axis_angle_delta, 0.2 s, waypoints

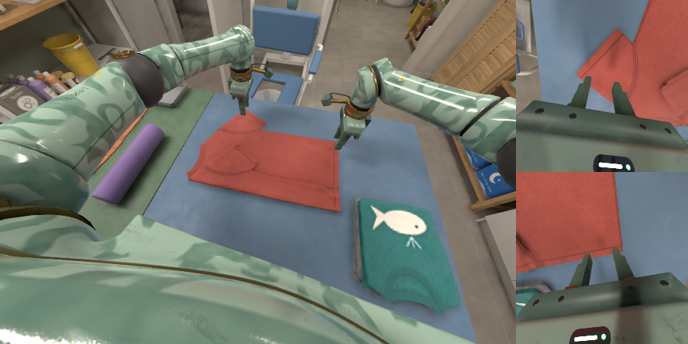R 599 -112 853, 0 0 -100, 99 12 0, 38. L 644 242 859, 0 0 -100, -99 -12 0, 38. Base. Camera 152 20 1302, 47 16 -87, 32 -95 0

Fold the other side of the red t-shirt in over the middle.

right position: 0.0 0.1 0.0; rotation: -0.92 -0.39 0.05 0.1
left position: 0.0 0.1 0.0; rotation: -0.86 -0.51 0.05 0.1
base: 0.3 0.0 -0.2
